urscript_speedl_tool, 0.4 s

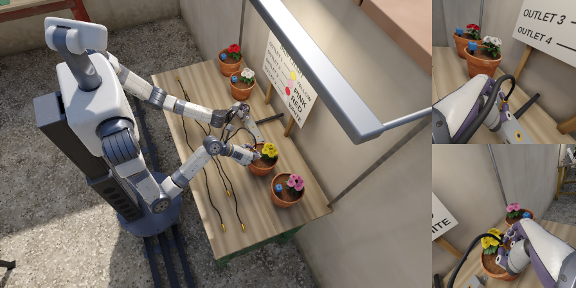R 183 1096 606, 61 60 52, 67 -4 -74, 2, tips 20 32 109, 19 55 109, 6 43 65, -10 40 59, -20 38 54. L 181 1202 892, 81 59 1, -2 4 -100, 3, tips 18 -33 108, 19 -56 109, 6 -45 63, -10 -43 56, -20 -38 54. Base. Camera 1285, 0 86 50, 100 0 0

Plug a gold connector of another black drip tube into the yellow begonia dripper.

speedl(in_tool([-0.020, 0.000, 0.020, 0.01, 0.04, -0.16]), a=5) # right
rq_move(255) # right
set_thumb([0.000, 0.000, 0.000]) # right
set_index([0.000, 0.000, 0.000]) # right
set_middle([0.000, 0.000, 0.000]) # right
set_ring([0.000, 0.000, 0.000]) # right
set_little([0.000, 0.000, 0.000]) # right
speedl(in_tool([-0.012, 0.000, 0.021, 0.03, 0.09, 0.06]), a=5) # left
rq_move(255) # left
set_thumb([0.000, 0.000, 0.000]) # left
set_index([0.000, 0.000, 0.000]) # left
set_middle([0.000, 0.000, 0.000]) # left
set_ring([0.000, 0.000, 0.000]) # left
set_little([0.000, 0.000, 0.000]) # left
set_base([0.000, 0.000, 0.000])
